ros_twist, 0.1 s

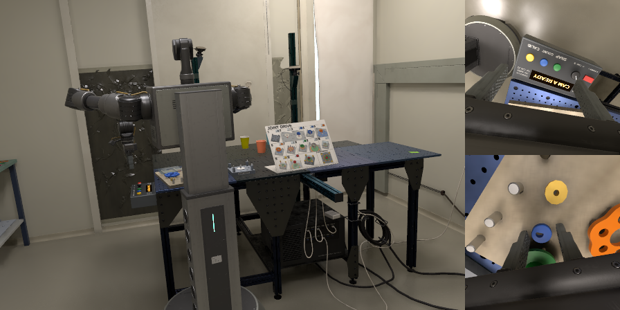R 446 -165 30, 1 4 -100, 52 85 4, 42. L 413 265 148, 0 0 -100, 100 0 0, 102. Base. Camera -1632 426 574, 92 -34 -20, -36 -93 -7

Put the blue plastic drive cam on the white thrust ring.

right_twist: {linear: {x: 0.000, y: 0.000, z: 0.000}, angular: {x: 0.00, y: 0.00, z: 0.00}}
right_gripper: {position: 0.018}
left_twist: {linear: {x: 0.000, y: 0.000, z: 0.000}, angular: {x: 0.00, y: 0.00, z: 0.00}}
left_gripper: {position: 0.102}
cmd_vel: {linear: {x: 0.000, y: 0.000}, angular: {z: 0.00}}
